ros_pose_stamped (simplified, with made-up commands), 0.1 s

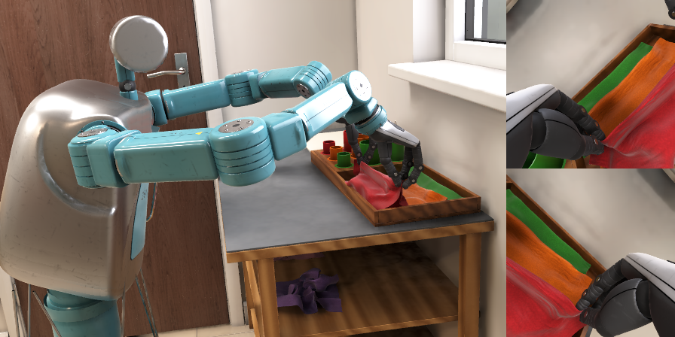R 735 -194 81, 0 0 -100, 100 8 0, 0, tips 12 45 122, 22 52 124, 3 56 125. L 707 -6 80, 0 0 -100, -100 -8 0, 0, tips 14 -45 125, 23 -54 125, 4 -52 126. Base. Camera 396 -1242 442, 4 96 -28, 99 -7 -9
right_pose: {position: {x: 0.7352, y: -0.1940, z: 0.0813}, orientation: {x: -0.680, y: -0.734, z: -0.001, w: 0.000}}
right_gripper: {position: 0.0000}
right_thumb: {thumb_x: 0.0120, thumb_y: 0.0455, thumb_z: 0.1221}
right_index: {index_x: 0.0224, index_y: 0.0519, index_z: 0.1244}
right_middle: {middle_x: 0.0032, middle_y: 0.0556, middle_z: 0.1254}
left_pose: {position: {x: 0.7073, y: -0.0064, z: 0.0801}, orientation: {x: 0.733, y: -0.680, z: -0.002, w: 0.002}}
left_gripper: {position: 0.0000}
left_thumb: {thumb_x: 0.0141, thumb_y: -0.0452, thumb_z: 0.1245}
left_index: {index_x: 0.0227, index_y: -0.0537, index_z: 0.1250}
left_middle: {middle_x: 0.0044, middle_y: -0.0520, middle_z: 0.1259}
base: {forward: 0.0000, left: 0.0000, turn_left: 0.000}

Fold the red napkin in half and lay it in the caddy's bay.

right_pose: {position: {x: 0.7403, y: -0.1938, z: 0.0763}, orientation: {x: -0.680, y: -0.733, z: -0.002, w: -0.001}}
right_thumb: {thumb_x: 0.0190, thumb_y: 0.0712, thumb_z: 0.1088}
right_index: {index_x: 0.0191, index_y: 0.0335, index_z: 0.1150}
right_middle: {middle_x: 0.0046, middle_y: 0.0436, middle_z: 0.1192}
left_pose: {position: {x: 0.7115, y: -0.0061, z: 0.0751}, orientation: {x: 0.733, y: -0.681, z: -0.001, w: 0.001}}
left_thumb: {thumb_x: 0.0193, thumb_y: -0.0785, thumb_z: 0.1070}
left_index: {index_x: 0.0194, index_y: -0.0348, index_z: 0.1157}
left_middle: {middle_x: 0.0049, middle_y: -0.0401, middle_z: 0.1194}
